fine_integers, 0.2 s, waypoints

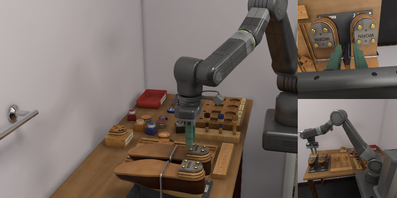R 371 534 219, -1 -1 -100, 0 100 -1, 22. Base. Camera 128 1652 783, 30 -89 -35, -95 -30 -4
37108,53380,21940,16,-31355,142,2233,0,0,0

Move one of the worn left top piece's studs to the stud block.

37936,55985,18333,17,-31389,13,2233,-4,0,0
